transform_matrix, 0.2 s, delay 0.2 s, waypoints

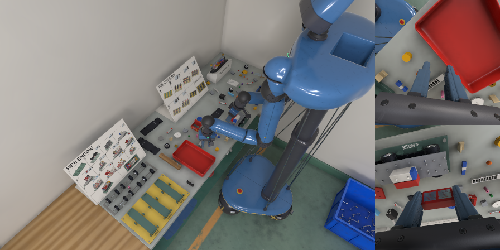R 317 71 150, 26 0 -97, 0 100 0, 55. L 340 319 102, 0 0 -100, 77 64 0, 29. Base. Camera -117 1121 1444, 37 -50 -78, -80 -60 0
right matrix: -0.966 0.004 0.257 0.317 0.004 1.000 -0.003 0.071 -0.257 -0.002 -0.966 0.150; gripper: 0.055
left matrix: -0.643 0.766 -0.003 0.340 0.766 0.643 -0.004 0.319 -0.001 -0.005 -1.000 0.102; gripper: 0.029
base: 0.000 0.000 0.000

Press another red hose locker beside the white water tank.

right matrix: -0.967 0.002 0.256 0.316 0.002 1.000 0.002 0.069 -0.256 0.002 -0.967 0.151; gripper: 0.046
left matrix: -0.643 0.766 -0.001 0.338 0.766 0.643 -0.001 0.317 0.000 -0.002 -1.000 0.104
base: -0.031 -0.049 -0.002
